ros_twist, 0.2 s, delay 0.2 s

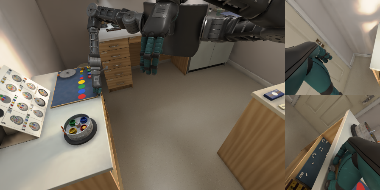R 308 -429 861, 18 -17 -97, 73 68 1, 10, tips 17 29 106, 17 64 108, 6 43 74, -10 40 66. L 520 81 1338, 0 0 -100, -100 0 0, 96, tips 15 12 123, 21 -106 124, 4 -106 125, -13 -107 122. Base. Camera 872 220 1537, -66 -34 -67, -42 91 -4

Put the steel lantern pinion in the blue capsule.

right_twist: {linear: {x: 0.000, y: 0.000, z: 0.000}, angular: {x: 0.00, y: 0.00, z: 0.00}}
right_gripper: {position: 0.002}
right_thumb: {thumb_x: 0.000, thumb_y: 0.026, thumb_z: 0.000}
right_index: {index_x: 0.006, index_y: -0.026, index_z: 0.001}
right_middle: {middle_x: 0.000, middle_y: 0.000, middle_z: 0.000}
right_ring: {ring_x: 0.000, ring_y: 0.000, ring_z: 0.000}
left_twist: {linear: {x: 0.000, y: 0.000, z: 0.000}, angular: {x: 0.00, y: 0.00, z: 0.00}}
left_gripper: {position: 0.096}
left_thumb: {thumb_x: 0.000, thumb_y: 0.000, thumb_z: 0.000}
left_index: {index_x: 0.000, index_y: 0.000, index_z: 0.000}
left_middle: {middle_x: 0.000, middle_y: 0.000, middle_z: 0.000}
left_ring: {ring_x: 0.000, ring_y: 0.000, ring_z: 0.000}
cmd_vel: {linear: {x: 0.000, y: 0.000}, angular: {z: 0.00}}
